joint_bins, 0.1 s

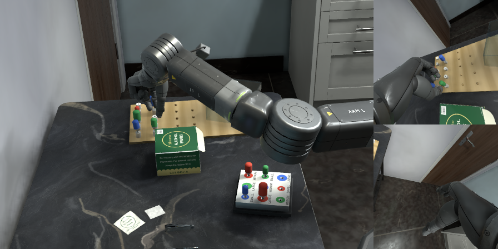R joints 152 38 -82 98 -89 98 -121, 565 -148 236, 0 0 -100, 100 0 0, 96, tips 15 -12 123, 21 106 124, 4 106 125, -13 107 122, -28 104 102. L joints 133 53 -91 65 110 -70 -25, 708 355 89, 3 -3 -100, -81 59 -4, 21, tips 15 -29 125, 23 -65 125, 6 -65 125, -10 -40 66, -21 -39 60. Torso joints 40. Camera 63 1330 796, 42 -73 -55, -88 -47 -5

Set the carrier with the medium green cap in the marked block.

128 128 128 128 128 128 128 255 128 128 128 128 128 128 128 128 128 128 128 128 128 128 128 127 128 128 128 128 128 128 55 128 128 128 128 128 128 128 128 128 128 128 128 128 128 128 128
